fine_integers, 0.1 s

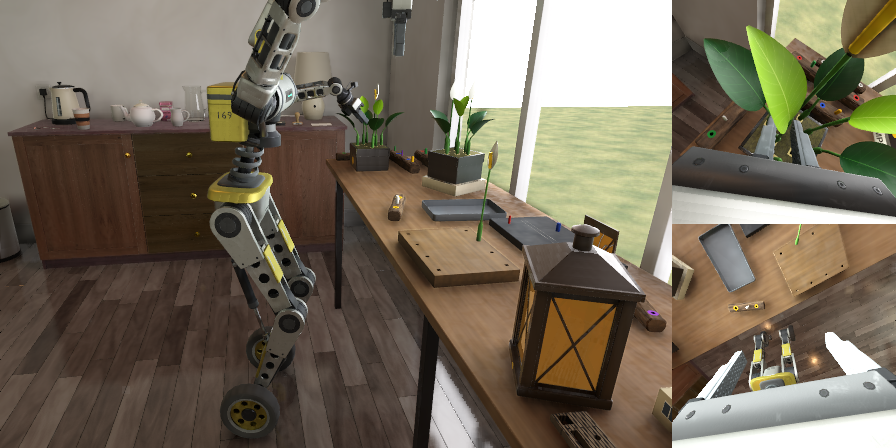R 428 -185 1303, 0 0 -100, 0 -100 0, 110. L 334 632 1007, 59 39 -71, 60 -80 6, 20. Base. Camera 363 -1483 1315, -7 93 -35, 100 7 1
42770,-18498,130335,-31406,37,-12,11000,33351,63205,100693,-25923,-8944,-10972,1976,0,0,0

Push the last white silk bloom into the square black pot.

42775,-18486,130321,-31409,36,-11,11000,33093,63031,100852,-25927,-8944,-10972,1976,-2,-2,0
